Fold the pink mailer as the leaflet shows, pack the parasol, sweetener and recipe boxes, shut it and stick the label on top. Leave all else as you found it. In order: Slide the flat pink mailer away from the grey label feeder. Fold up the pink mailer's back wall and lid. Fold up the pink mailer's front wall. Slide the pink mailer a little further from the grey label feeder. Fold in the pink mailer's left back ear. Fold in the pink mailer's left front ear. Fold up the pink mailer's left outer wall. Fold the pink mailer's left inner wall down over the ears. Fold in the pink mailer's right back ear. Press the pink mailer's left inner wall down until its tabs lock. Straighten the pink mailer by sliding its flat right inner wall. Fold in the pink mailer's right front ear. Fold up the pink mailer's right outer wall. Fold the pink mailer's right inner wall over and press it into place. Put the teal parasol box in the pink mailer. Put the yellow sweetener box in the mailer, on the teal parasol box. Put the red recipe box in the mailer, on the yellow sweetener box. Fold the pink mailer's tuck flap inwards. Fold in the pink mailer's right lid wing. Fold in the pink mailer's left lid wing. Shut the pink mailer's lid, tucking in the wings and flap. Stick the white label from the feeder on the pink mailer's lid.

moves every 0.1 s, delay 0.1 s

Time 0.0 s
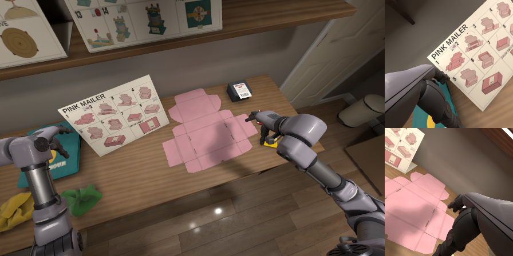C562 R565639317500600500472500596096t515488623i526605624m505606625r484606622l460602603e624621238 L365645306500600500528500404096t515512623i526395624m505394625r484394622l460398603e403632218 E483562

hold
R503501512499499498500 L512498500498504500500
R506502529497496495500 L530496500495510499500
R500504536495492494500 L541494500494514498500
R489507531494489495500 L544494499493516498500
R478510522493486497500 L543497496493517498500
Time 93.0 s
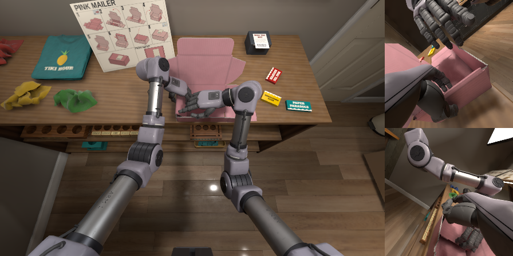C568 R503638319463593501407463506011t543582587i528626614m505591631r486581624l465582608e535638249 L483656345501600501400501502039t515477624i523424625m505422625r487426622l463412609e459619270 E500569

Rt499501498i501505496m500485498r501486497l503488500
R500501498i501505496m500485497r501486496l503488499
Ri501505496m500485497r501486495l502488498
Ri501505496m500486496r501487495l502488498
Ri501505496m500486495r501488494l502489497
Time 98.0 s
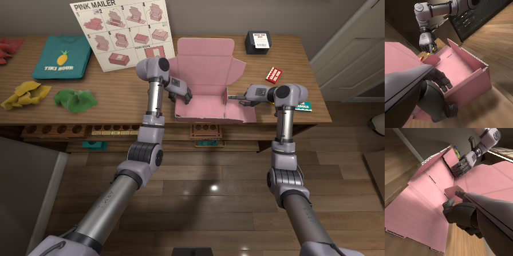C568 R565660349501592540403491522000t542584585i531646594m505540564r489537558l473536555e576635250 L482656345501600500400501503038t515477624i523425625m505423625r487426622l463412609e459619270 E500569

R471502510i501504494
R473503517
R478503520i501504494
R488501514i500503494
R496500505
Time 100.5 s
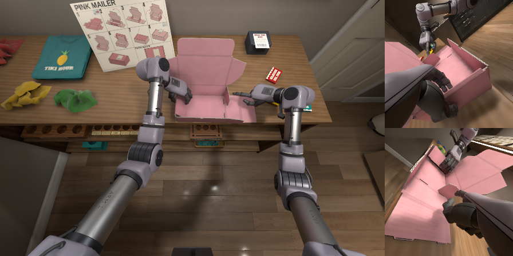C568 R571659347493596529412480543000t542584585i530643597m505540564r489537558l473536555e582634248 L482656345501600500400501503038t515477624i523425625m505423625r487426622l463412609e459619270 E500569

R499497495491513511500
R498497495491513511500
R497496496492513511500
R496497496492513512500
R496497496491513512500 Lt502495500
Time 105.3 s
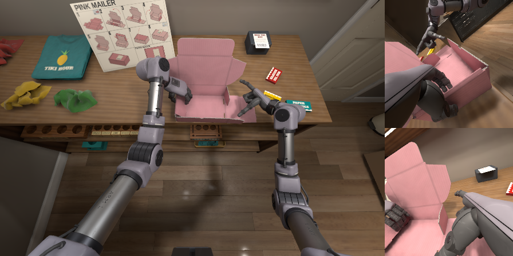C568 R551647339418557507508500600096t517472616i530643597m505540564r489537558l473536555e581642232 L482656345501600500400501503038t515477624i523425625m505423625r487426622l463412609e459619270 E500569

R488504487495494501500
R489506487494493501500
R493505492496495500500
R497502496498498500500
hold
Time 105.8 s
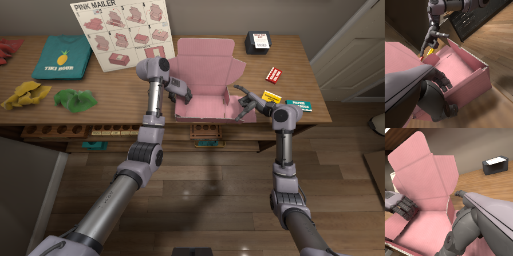C568 R546649334418557496500507600096t517472616i530643597m505540564r489537558l473536555e579643232 L482656345500600500400500502037t515477624i523425625m505423625r487426622l463412609e459619270 E500569

hold
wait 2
Rt516496497i499496506m500500508
hold
Rt516496496i499489510m500501508
Rt516498495i499489510m500502508
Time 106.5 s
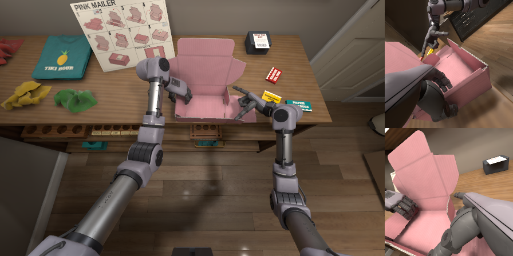C568 R546649334418557495500508600096t532469614i530639602m505540571r489537558l473536555e579643232 L482656345500600500400500502037t515477624i523425625m505423625r487426622l463412609e459619270 E500569

Rt516499495i499488509m500502508
Rt516500496i499487508m500503508
Ri499487508m500503509
Ri499487507m500504509
Ri499486506m500505508
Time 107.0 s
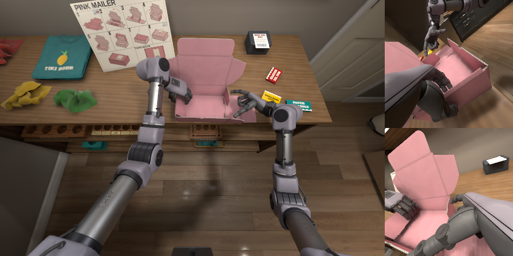C568 R546649334418557495500508600093t554473611i527618617m505544584r489537558l473536555e579643232 L482656345500600500400500502037t515477624i523425625m505423625r487426622l463412609e459619270 E500569

Ri499486505m500505508
Ri499486504m500506508
Ri499485503m500507508
Rt499495497i499485503m500507508
R501501499504498498500i499485501m500508507
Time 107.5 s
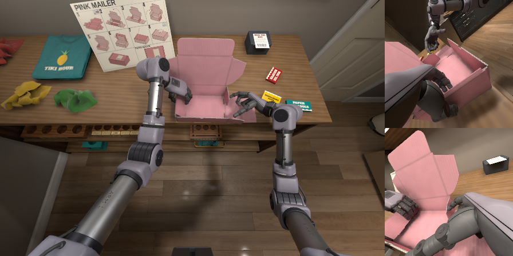C568 R546649334418557495500508600087t555473611i525595625m505553598r489537558l473536555e579643232 L482656345500600500400500502037t515477624i523425625m505423625r487426622l463412609e459619270 E500569

R503502498507496497500i499485501m500509507
R504503497508494496500i499485499m500509506
R503503496508494496500i499486498m500510506
R503502496509495496500i499486497m500510505
R503502496509495496500i499486497m500511505
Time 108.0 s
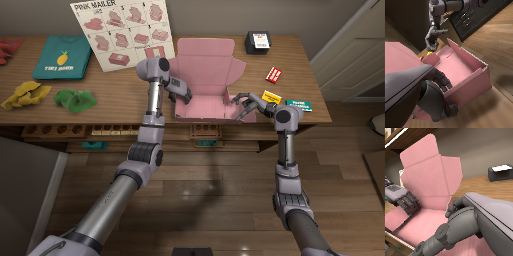C568 R548650333422563497491494599086t554469608i522569624m505569610r489537558l473536555e582643231 L482656345500600500400500502037t515477624i523425625m505423625r487426622l463412609e459619270 E500569

R503502496509495496500i499487496m500511504
R502502496508495497500i499487495m500512504
R501501497505496498500i499487494m500512502
Ri499488494m500513502
Ri499488493m500513501
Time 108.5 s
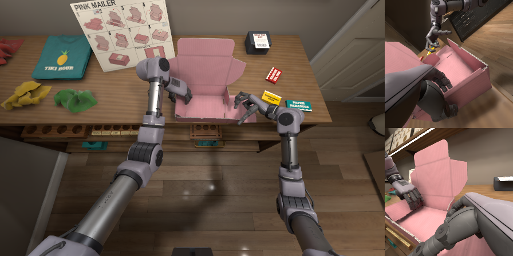C568 R549651331426567498483483597084t554469608i521547616m505589615r489537558l473536555e584642229 L482656345500600500400500502037t515477624i523425625m505424625r487426622l463412609e459619270 E500569

Ri499489492m500513500
Ri499491493m500496504
Ri500493493m500497504
Ri500494493m500507501
Ri500496494m500514499
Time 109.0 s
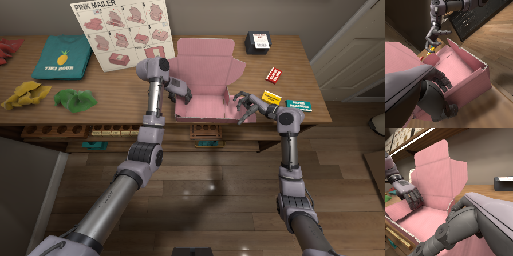C568 R549651331426567498483483597080t554469608i520534605m505594620r489537558l473536555e584642229 L482656345500600500400500502037t515477624i523425625m505424625r487426622l463412609e459619270 E500569

Ri500497495m500514499
Ri500498495m500514497
Ri500499496m500514497
Ri500499496m500512497
Ri500500496m500508498
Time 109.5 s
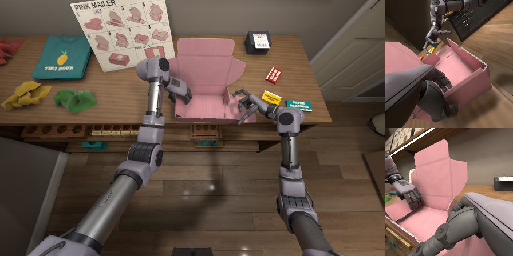C568 R549651331426567498483483597091t554469608i520530596m505619616r489537558l473536555e584642229 L482656345500600500400500502037t515477624i523425625m505424625r487426622l463412609e459619270 E500569

Ri500500496m500507499
Ri500500496m500505499
Ri500500496m500505500
Ri500500496m500505499
Ri500501497m500497505
Ri500500496m500505499
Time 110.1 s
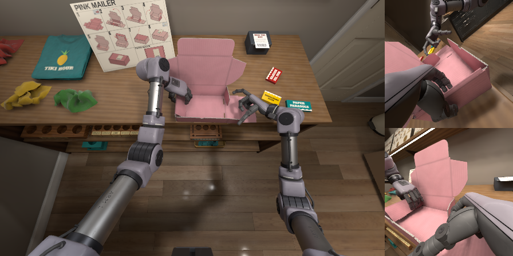C568 R549651331426567498483483597096t554469608i520529589m505630614r489537558l473536555e584642229 L482656345500600500400500502037t515477624i523425625m505424625r487426622l463412609e459619270 E500569

Ri500500496m500507497
Ri500500496m500509495
Ri500501496m500507497
Ri500501497m500505498
Ri500501497m500505498
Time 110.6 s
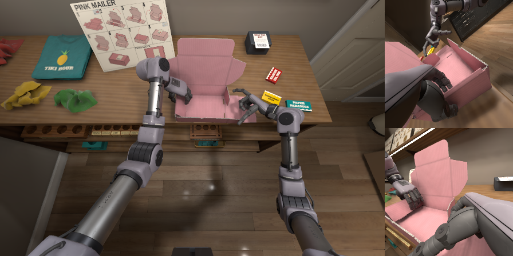C568 R549651331426567498483483597096t554469608i520530583m505639612r489537558l473536555e584642229 L482656345500600500400500502037t515477624i523425625m505424625r487426622l463412609e459619270 E500569

Ri500501496m500505497
Rm500505497
Ri500501497m500505497
Ri500502497m500504497
Ri500502497m500505496
Ri500502497m500505496
R500502499i500502497m500503497
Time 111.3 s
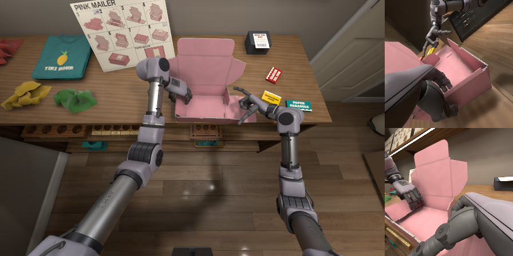C568 R549651331426567498483483597096t554468608i521533575m505650605r489537558l473536555e584642229 L482656345500600500400500502037t515477624i523425625m505424625r487426622l463412609e459619270 E500569

R495510499i500502497
R491518499499501500500i500502497
R488522501i500502497 Lt502495499i500503500m499502500r500501500
R489520505i500502497 Li500503500
R492513513i500502497 Li500503500
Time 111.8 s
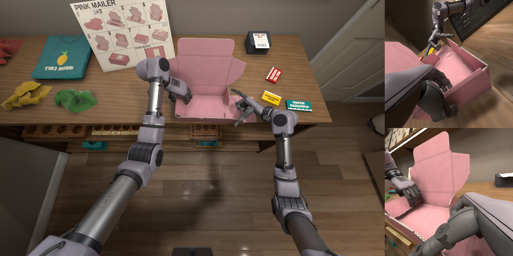C568 R545657332425567498484484597096t555468608i521536570m505653602r489537558l473536555e580644229 L482656345500600500400500502037t515477624i523425625m505424625r487426622l463412609e459619270 E500569

R492509517t496499501i500502497 Lt501494499i500503500
R491506512i500503498 Lt501492499r500501500
R489505505i500503498 Lt501491498i500504499
R490504501t497498500i500503498 Lt501490498i500504499
R492500502t498498499
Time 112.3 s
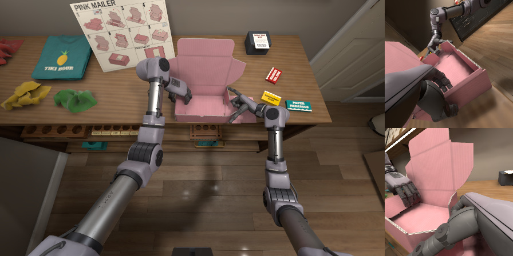C568 R541661338426567498483485597096t553468608i522541565m505653602r489537558l473536555e572644235 L482656345500600500400500503036t515476624i523426625m505424625r487427622l463412609e459619270 E500569

R495500501t498498499 Lt502488497i500507499m500504499r500502500l500501500
Rt498498499 Lt502487497i500507499
R499500499 Lt502486497i500508499
Rt498501502 Lt502485496i500508499m500505499r500503499l500501500
Rt499503503 Lt502488497i500506499m500503499r500502500
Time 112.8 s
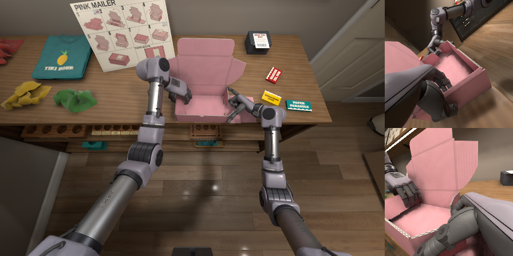C568 R539660338426567498484484597096t550467608i522542564m505653602r489537558l473536555e571644235 L482656345500600500400500503035t515475623i523426625m505425625r487427622l464413609e459619270 E500569

Rt499503503 L501503499t501496500i500502500m500501500r500501500
Rt498501501 L502502499t500501500i500499500m500499500r500499500l500499500
L503501499r500499500
R499501499t497498500 Lt500500499i500498500m500498500r500498500
L502501499t500499500m500498500r500498500l500498500
R500501498 Lt500501500i500497500m500496500r500496500l499497499
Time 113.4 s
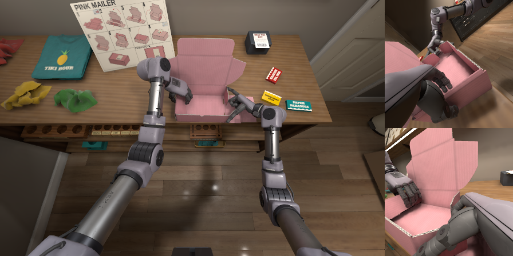C568 R539660338426567498484484597096t548470611i522542564m505653602r489537558l473536555e571644235 L483656345500600500400500502040t515479624i523425625m505424625r487426622l463413609e460619270 E500569

Lt501501500i500496500l499497499
Li500496500l500498499
Lr500499500l500499500
Rt499495497
Rm500493507 Lm500501500l500501500
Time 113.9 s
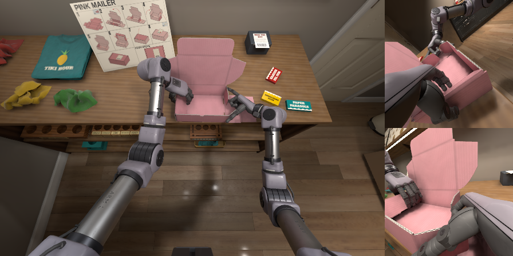C568 R539661337426567498484484597096t548473613i522542564m505653602r489537558l473536555e571645235 L483656345500600500400500502047t515482624i524420625m505420625r486422622l463412609e460619270 E500569

Rt499496497m500489511 Li500501500l500501500
Rm500488511 Ll500502500
Rt499500501m500487511 Lt500498500l500502500
Rt500501501m500487510 Li500501500l501503500
Rm500486510
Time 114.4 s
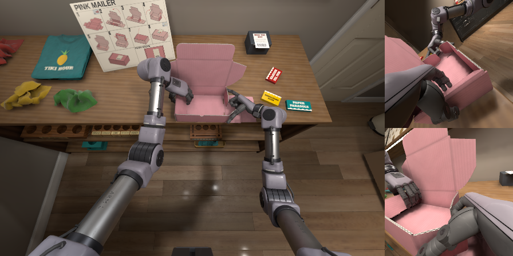C568 R540660338426567499484484597096t547468610i522542564m505644611r489537558l473536555e571645234 L483656345500600500400500502047t516482624i523420625m505420625r486422622l464414609e460619270 E500569

Rt500498499m500487509 Lt500497500i500501500l500502500
Rm500488508 Li500501500l500502500
Rm500493504 Lt500496499l501503500
Lt500495499
Ll500502500
hold
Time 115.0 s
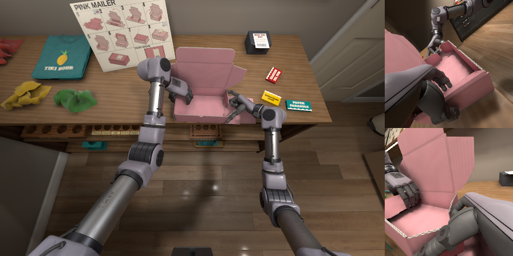C568 R540660338426567499484484597096t547472613i522542564m505637616r489537558l473536555e571645234 L483656345500600500400500502047t515483624i523421625m505420625r486422622l465419609e460619270 E500569

Lt501494499
Lt500494500i500503500m500501500r500502500l500502500
Lt501482497i499509499m500505499r500504500l501505500
Lt502470493i499516498m500509499l501505500
Lt503466489i499516497m500509498
Rt499495497m500499500 Lt503467489i499515497m500508499l500502500
R497501500499499500500m500500499 L503500499t504470489i499512497m500508499r500504500l501504500
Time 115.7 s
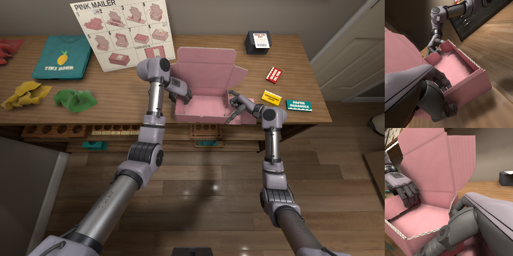C568 R540660338426567499484484597096t547470612i522542564m505637616r489537558l473536555e572645234 L482657345500600500400500502027t515472623i522432624m505428624r487426622l466425609e459619270 E500569

Rm500501498 L502501499t504472490i499510498m500507499r501507500l502507500
Rm500499500 L501501499i499513497m500506499r501508500l502508500
R497500500t501499499m500497501 L500501498t505474489i499514496m500507498r501507500l501507500
Rm500496503 L500501498t505474489i499515495m500508498r500505500l501505500
L499502499t505473489i499515495m500508498r500505498l501504500
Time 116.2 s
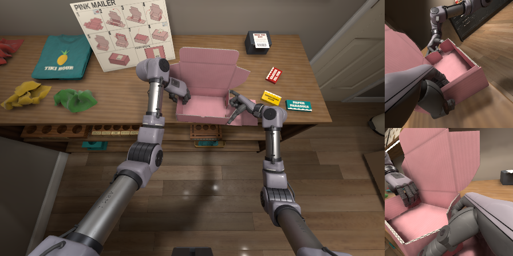C568 R540661337425567497483485597096t546467609i522542564m505637614r489537558l473536555e572644235 L482657345500600500400500502014t514465622i522436624m505435624r488434622l468434609e459620270 E500569

L499502499r500506498
L498503499
L497503499r500504499l500502500
L497504498t505475489m500508497l500503499
L496504498t505476489r500505499l500503499
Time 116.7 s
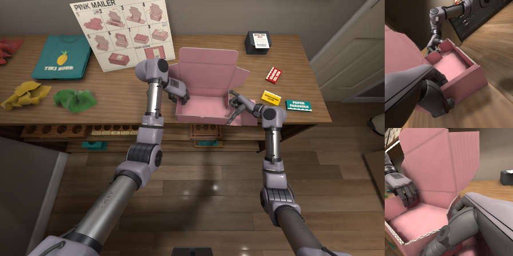C568 R540661337426567498483485597096t546466609i522542564m505636615r489537558l473536555e572644235 L481657344500600500400500503011t514463622i522437624m505435624r488435622l468436610e458620270 E500569

L496505498
Li499515495l499502500
Rt501502502m500501501
Rt501504503
Rt501504502 Lt504478490i499515494m500508496r500506498l499502500
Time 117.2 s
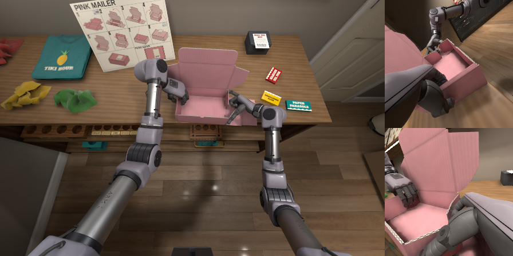C568 R540661338426567498483485597096t546467610i522542564m505637615r489537558l473536555e571644235 L480657344500600501400500503010t515461621i522437625m505436624r488435622l468437609e458620269 E500569

Rt501500500m500496503 Ll499502500
Rt501500499m500494503 Ll499503500
Rt501501501m500496502 Li499514495l499502499
L499504498499500499500t505479491r500504499l499502499
Rt501500500 L498504498499500494500l499502500
